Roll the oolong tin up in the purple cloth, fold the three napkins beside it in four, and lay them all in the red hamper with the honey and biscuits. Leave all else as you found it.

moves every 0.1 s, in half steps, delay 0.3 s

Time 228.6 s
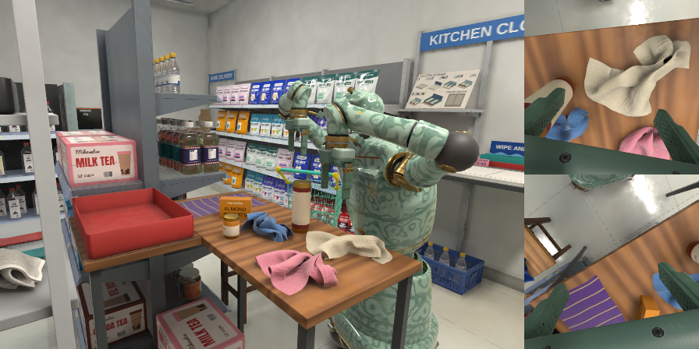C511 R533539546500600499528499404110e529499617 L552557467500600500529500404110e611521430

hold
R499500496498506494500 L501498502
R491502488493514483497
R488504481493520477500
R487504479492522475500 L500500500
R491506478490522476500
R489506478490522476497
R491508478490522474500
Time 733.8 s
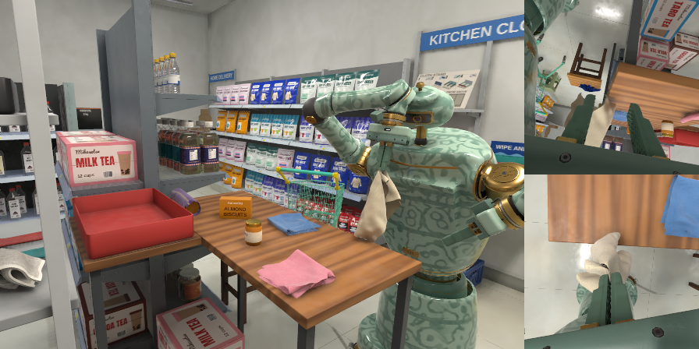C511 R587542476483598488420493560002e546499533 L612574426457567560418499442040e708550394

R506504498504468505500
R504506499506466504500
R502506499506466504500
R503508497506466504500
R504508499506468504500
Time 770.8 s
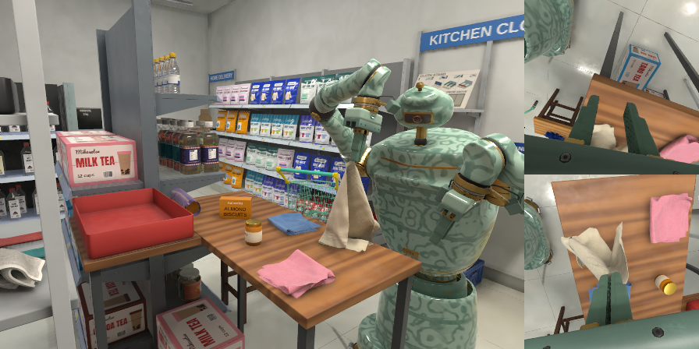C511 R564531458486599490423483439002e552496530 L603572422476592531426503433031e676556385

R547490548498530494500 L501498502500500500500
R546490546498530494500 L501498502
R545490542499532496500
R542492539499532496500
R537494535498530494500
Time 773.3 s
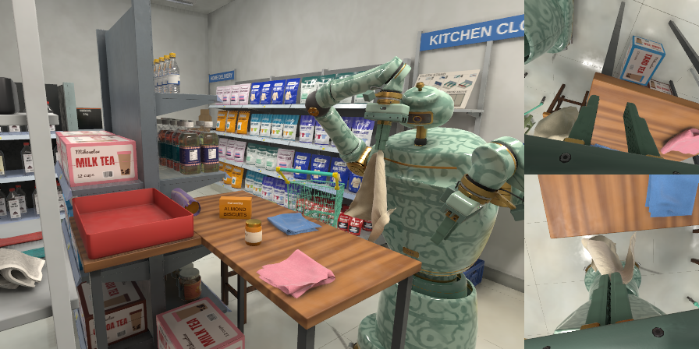C511 R587527481490599494437498577002e550493539 L603572422475591534424503436031e678557386

R501504502495534498500
R501504502497534497500
R503502501497534497500
R503504501497534497500
R501504504497534497500
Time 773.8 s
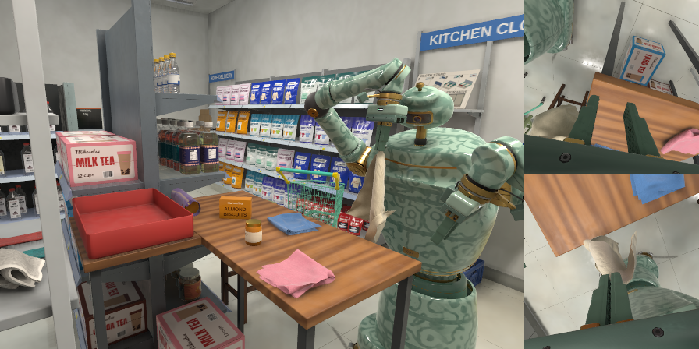C511 R587528482490599494464502593002e549494538 L603572422475591534424503436031e678557386

R501504504497534497500
R501506502497534497500
R501506502497536497500
R500506500497534497500
R503506501497534499500
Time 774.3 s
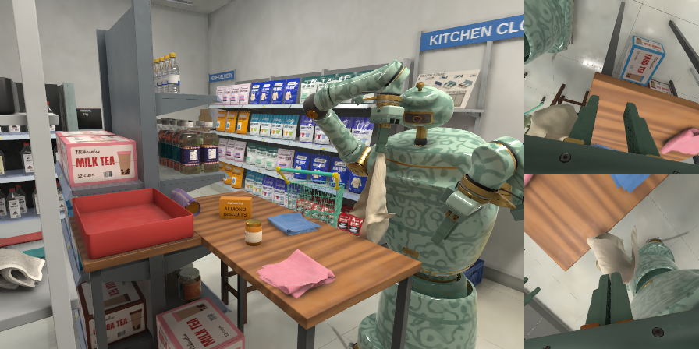C511 R587529482491599494493505600002e548496538 L603572422475591534424503436031e678557386

R503508501497532499500
R501504502497520499500
hold
hold
R502500499
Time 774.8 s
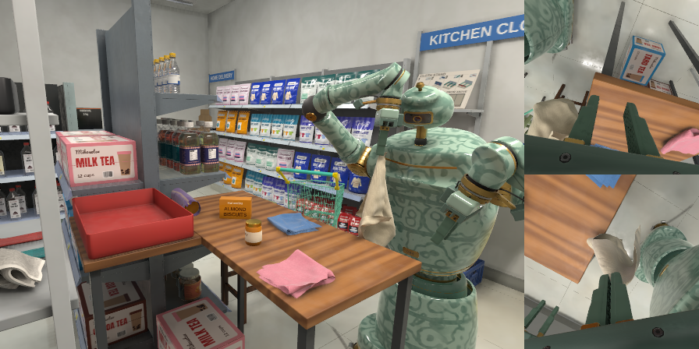C511 R587531482491599495524507597002e547497537 L603572422475591534424503436031e678557386

hold
hold
hold
hold
hold
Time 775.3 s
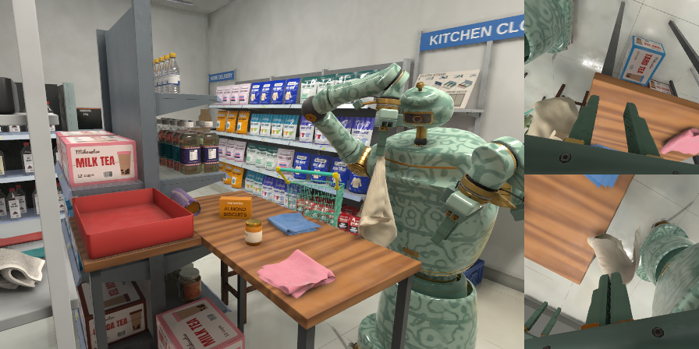C511 R587531482491599494524508597002e546498536 L603572422475591534424503436031e678557386

hold
hold
hold
hold
hold
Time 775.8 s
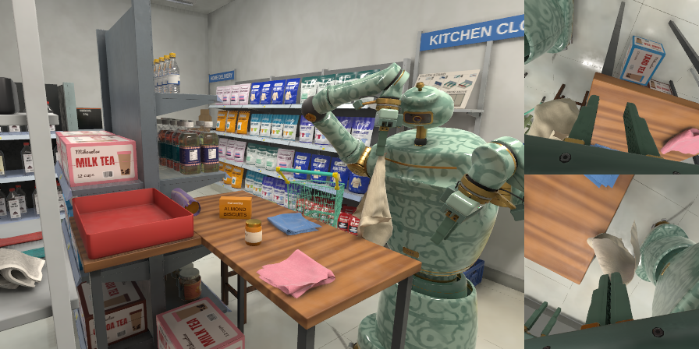C511 R587531482491599494524508597002e546498536 L603572422475591534424503436031e678557386

hold
hold
hold
hold
hold
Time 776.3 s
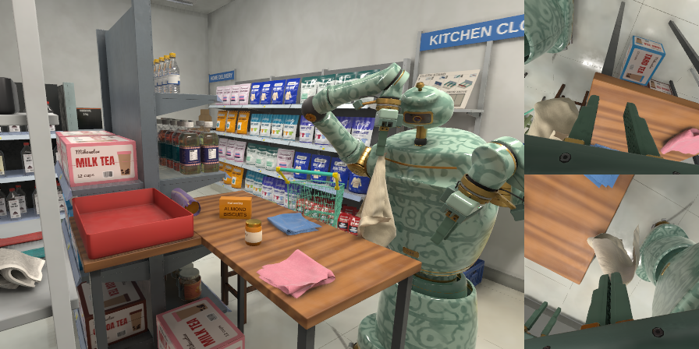C511 R587531482491599494524508597002e546498536 L603572422475591534424503436031e678557386

hold
R516508487500504500500 L508500493
R531518470498508501500 L513500484
R536522462498508501500 L514498481
R531522464499508498500e513518452 L513498484
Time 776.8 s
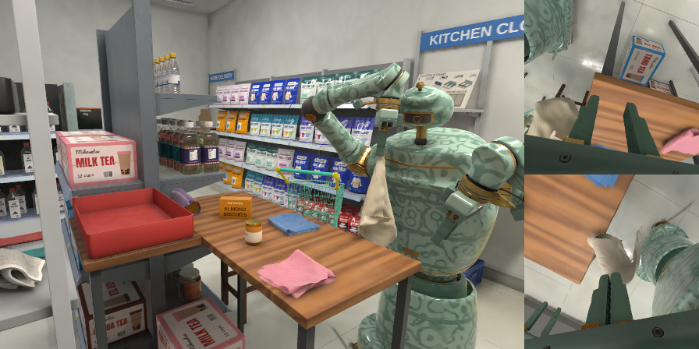C511 R588531482491599494525508597002e546498536 L603572422475591534424503436031e678557386

R526522468499508498500 L511498489
R526522468497508499500 L509500490
R525524466496508501500 L508500493
R522524468496506501500 L504500494
R516524465496506501500 L503498497
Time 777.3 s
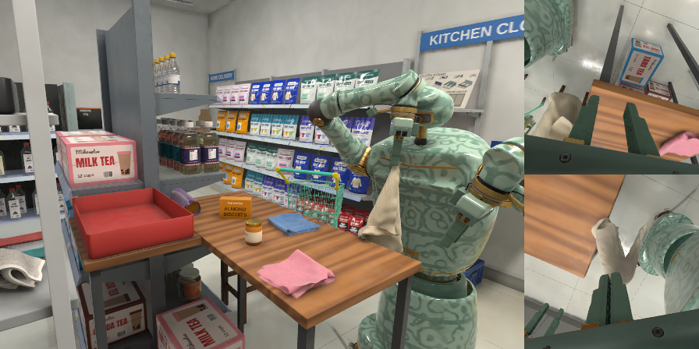C511 R596538471491599495533508594002e551502523 L606572417475591534424503436031e683556386

R513526467496508501500 L503498497
R509526473496508501500
R500528478496508501500
R482532481498508501500 L501500502499496496500
R463536482498508501500 L499500503494490491500
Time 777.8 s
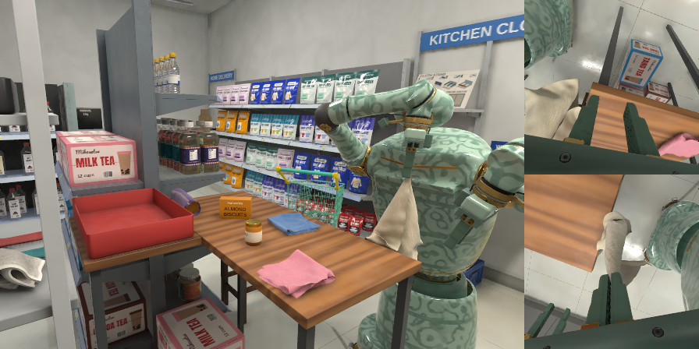C511 R600544463489599493539511592002e555504516 L607572416475591534424503436031e684556386

R439538481497508499500 L497500508492488490500
R425538478497506499500 L494500511492490490500
R418536477500508500500 L491500514494490490500
R420534478500508500500 L489500515494488490500
R427530484498506501500 L490498517494488490500
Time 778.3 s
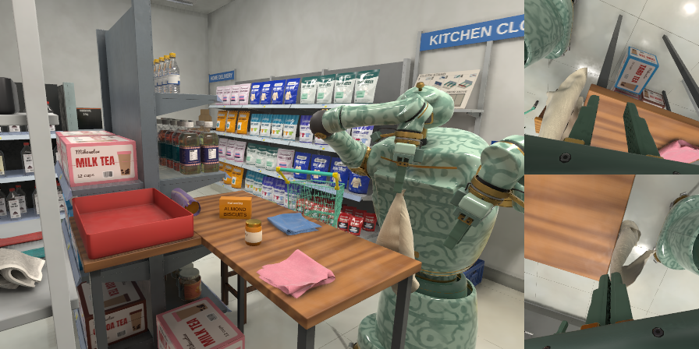C511 R590554457489599492545512588002e551510515 L607572417478593528428504430031e682555386

R431528489498504501500 L488498520492490490500
R435524489498504501500 L487500520493488492500
R436524491 L487500520495484493500
R437522493498504501500 L485500521498484494500
R436518495 L481500523496484495500
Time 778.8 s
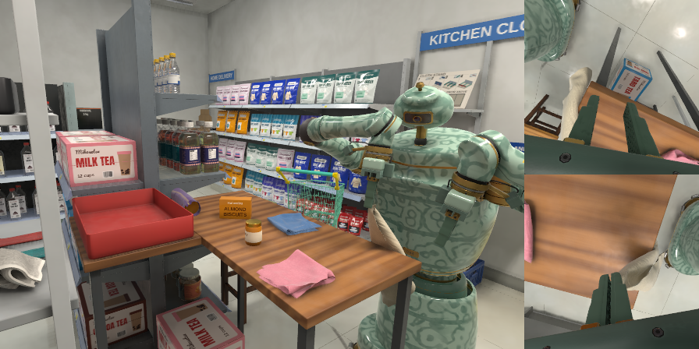C511 R570563452489599492550512586002e543517519 L604572421484597520436506423031e673552385

R438518495500504500500 L478500526496484495500
R437516493 L477500529496484495500
R439516492 L475500529496484495500
R439514492 L471500531495482493500
R439512494 L470500533497482493500
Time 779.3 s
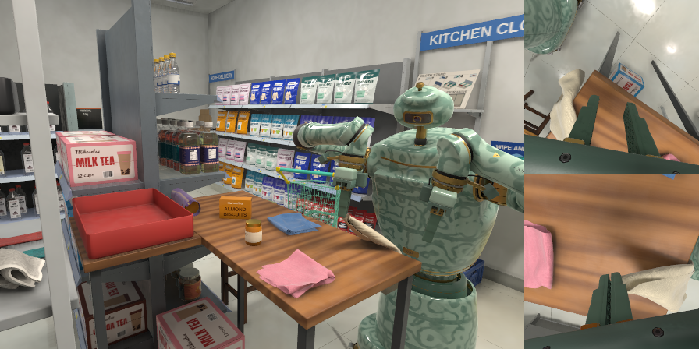C511 R552569450489599492553512584002e538522523 L598573427487598514449506414031e664548385

R439512494 L468500534498484494500e445488513
R441512493 L466500535496484495500e442488517
R441512493 L465502537496484495500
R441510493 L464500540496484495500
R446506494 L465500537496486495500
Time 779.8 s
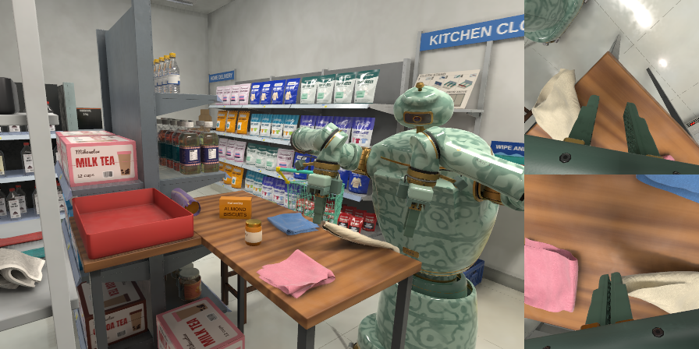C511 R534573448489599493553512584002e536526524 L589574437492599509465505406031e647542389

R468504495 L479500523
L493498509500496500500
hold
hold
hold
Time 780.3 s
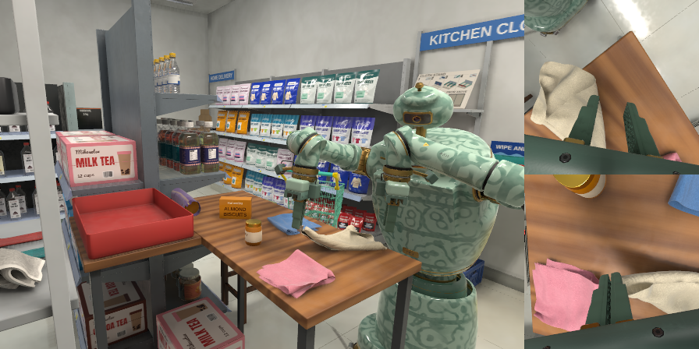C511 R523576447489599492553512584002e536528523 L582574444496600505475504403031e636538393

hold
hold
R501498502
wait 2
L495500509500486500500
L490500517499472498500
L487500522499468498500
L487500520497468499500
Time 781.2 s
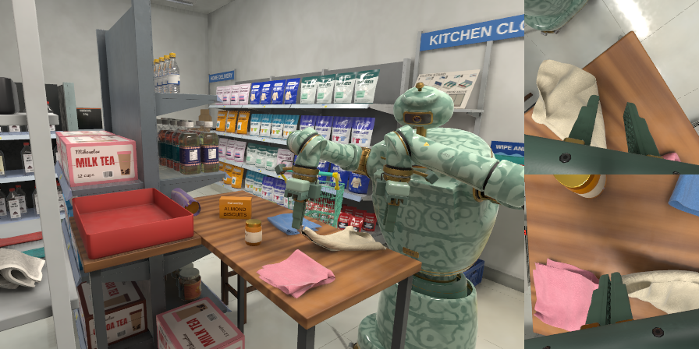C511 R523576447489599492553513584002e536528523 L582574444495600505475504403031e636538393

L488500520499466498500
L488500520499466498500e480490514
L488500518499468498500e482490514
L488502518499468498500
L488502520497466499500
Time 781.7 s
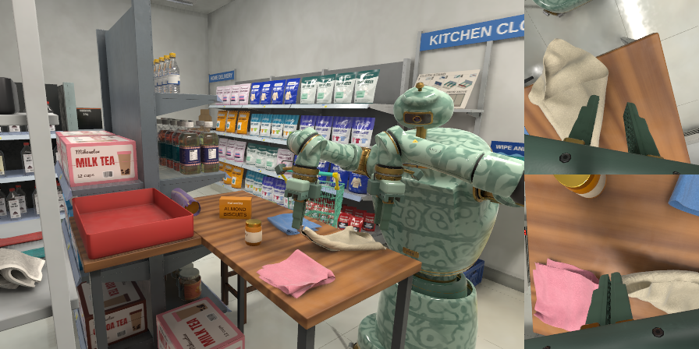C511 R523575447489599492553512584002e536528523 L579574449496600503504503400031e632533397

L488504520497466499497
L488502520500468500500
L490502517500468500500
L490504517499468498500
L488504518499468498500
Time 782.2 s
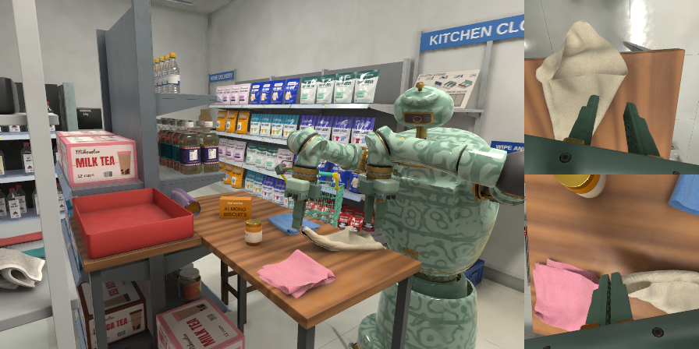C511 R523576447489599492553512584002e536527523 L575575454498600500537501407028e626527402

L488504518500468500500
L490504517500466500500
L490506517500468500500e487498511
L490506517501468502500e487500511
L490508517501468502500
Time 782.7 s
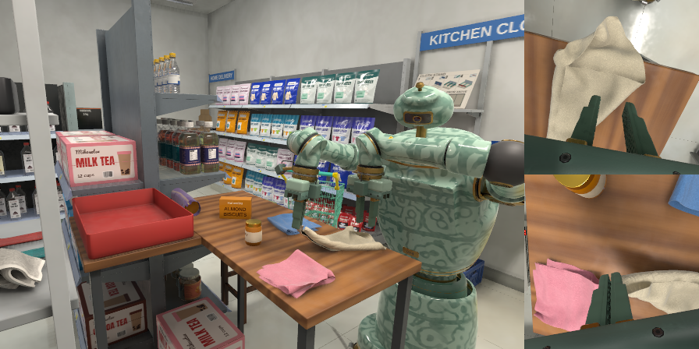C511 R523576447489599492553512584002e536527523 L572577459499600499561500421028e623524406

L490508517501468502500
L490510517500468500500
L489510515500468500500
L489510515501468502500
L491510514501468502500
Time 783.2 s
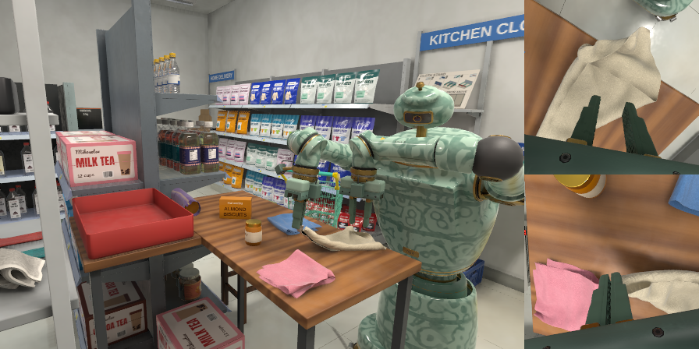C511 R523575447489599492553513584002e536527523 L569579463499600500582500443028e619522410

L491512514501468502500
L490512513500470500500
L495506509500482500500
hold
hold
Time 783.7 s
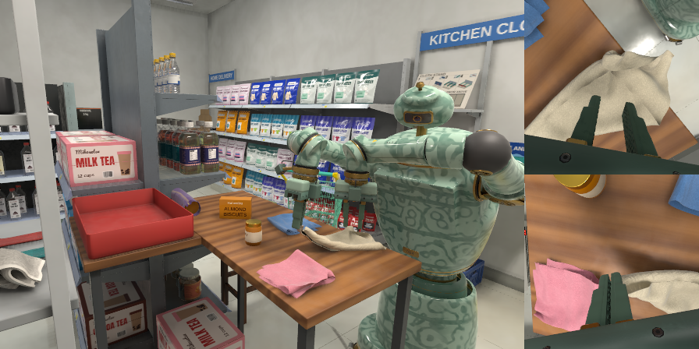C511 R523576447489599492553513584002e536527523 L566582467499600500595501470028e616520414

hold
L501514502501500502500
L501530502501500504500
L503532501501500504500
L503526501
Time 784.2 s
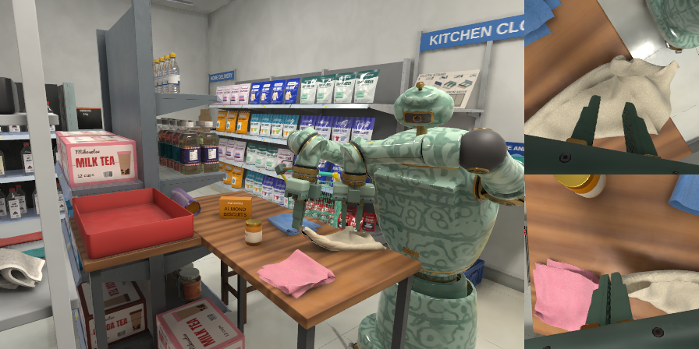C511 R523575447489599492553513584002e536527523 L565583468499600499598500478028e616519416

L501520502499500503500
L501516502
L502512499
L502510499
L500506500
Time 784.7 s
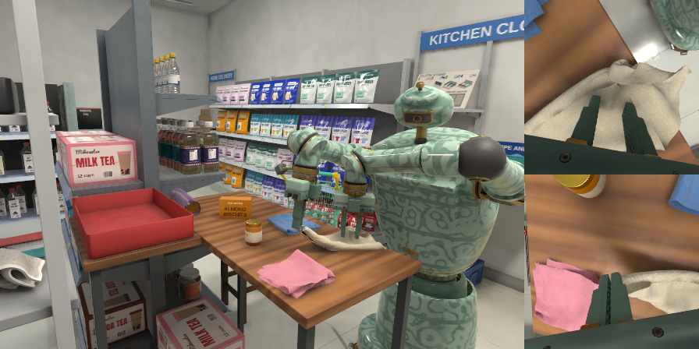C511 R523575447489599492553513584002e536527523 L565591468497600500598503478028e615524414

L501504502
hold
hold
R500498500
hold
hold
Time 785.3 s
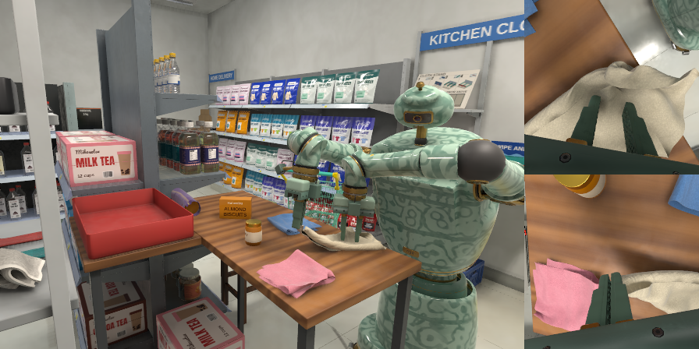C511 R523575447489599492553513584002e536527523 L565593468497600500598503478028e614525414

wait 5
L500506500500500500496
hold
hold
hold
L500506500501500502497
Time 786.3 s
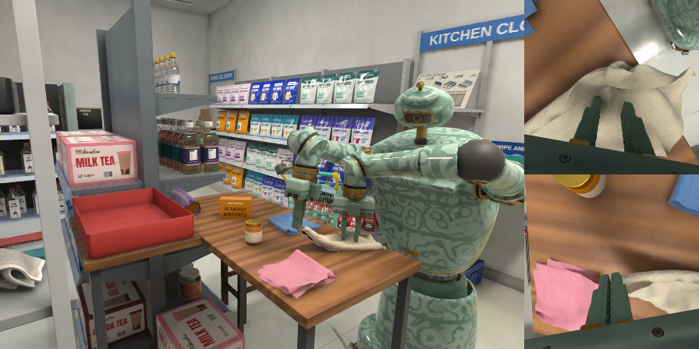C511 R523575447489599492553513584002e536527523 L565593468497600500598503478025e614525414

L500506500501500502497
L500506500501500502494
hold
L500504500500500500496
hold
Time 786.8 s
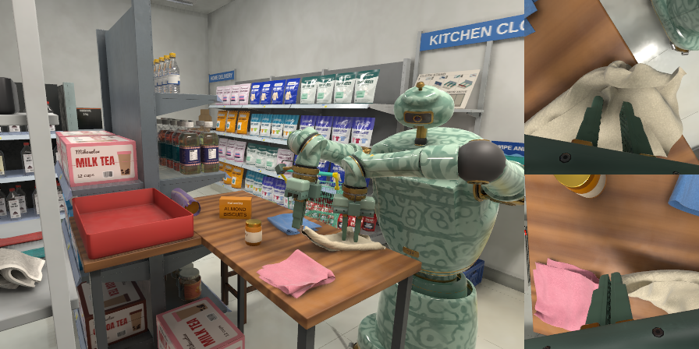C511 R523575447489599492553513584002e536527523 L565593468497600500598503478016e615525414

hold
L501504502499500503496
hold
L498504501500500500497
hold
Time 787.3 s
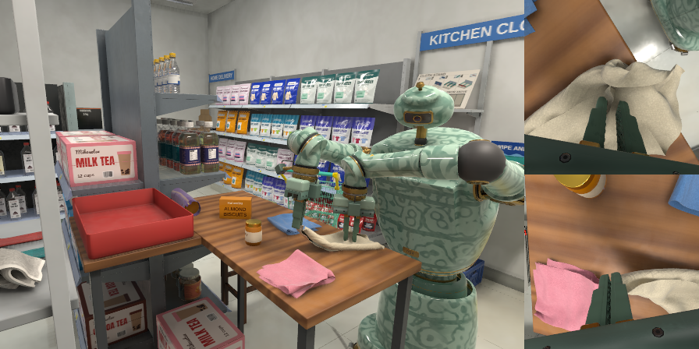C511 R523575447489599492553513584002e536527523 L565593468497600500598503478008e615525414

L500504500500500500505
hold
L503504501500500500495
hold
hold
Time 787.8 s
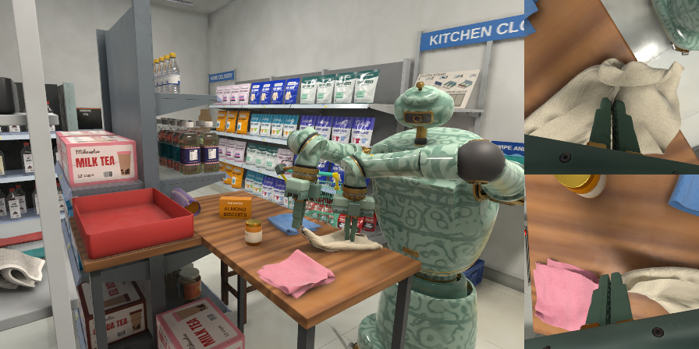C511 R523575447489599492553513584002e536527523 L565593468497600500598503478004e614525414

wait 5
R501492502500496500500 L500494500498502501500
R503486503501492502500 L501482497498506501500
R505482507501488502500 L502470495498506501500
R506480509501488502500 L504468494498506501500e506486500
R506480510503488501500 L504468494497506499500e504490500
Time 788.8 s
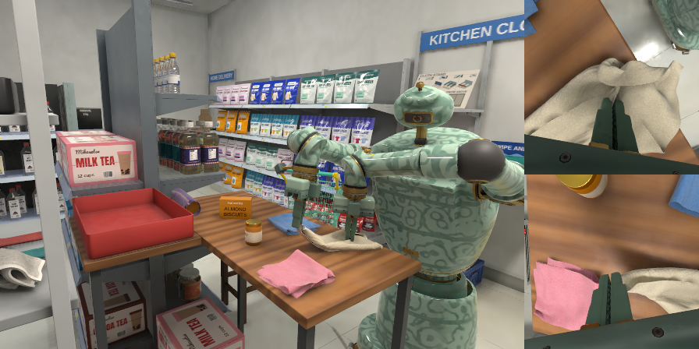C511 R523574447488599492550513586002e536526523 L565591468497600500597503477002e615524414

R508480510503486501500 L506468493496508500500
R509476512503480503500 L508464493494514502500
R510474513502474506500 L509464490494520502500
R510474515502470506500 L511462485494524502500
R512472519503468507500 L513460484493526503500
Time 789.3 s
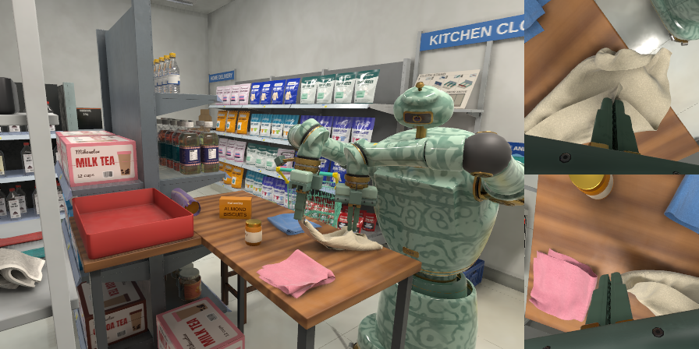C511 R525569450488599492537512592002e536523526 L566583466495600497595503468002e617520414

R515470522503468507500 L517458483493526503500
R516468524503470507500 L520458481493524503500
R519468525504470505500 L522458479494524502500
R521466526504468505500 L522458479494524502500
R521466526503468507500 L522458479493526503500
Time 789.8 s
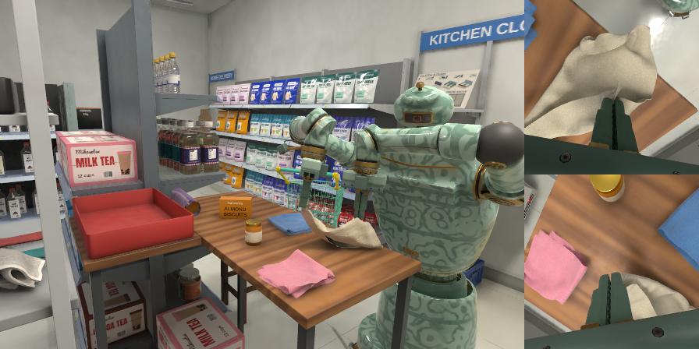C511 R528561455483598490509511599002e536517532 L570572461491599492585504447002e623515411

R522466528503468507500 L524458480492526501500
R524468527503470507500 L522458480492524501500
R523468525503470507500 L520460481493524503500e527492487
R525468525505468507500 L520460481493524503500e525498486
R525470525504468505500 L519462484494524502500e523496489
